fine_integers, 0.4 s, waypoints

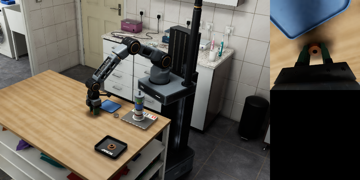R 612 1 15, -1 0 -100, 1 100 0, 34. Base. Camera 1338 1299 1001, -55 -68 -49, -79 62 3
61207,115,1549,-203,-31326,-23,3423,0,0,0

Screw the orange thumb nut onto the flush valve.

60884,536,6588,-750,-31332,-32,0,-2,1,-1
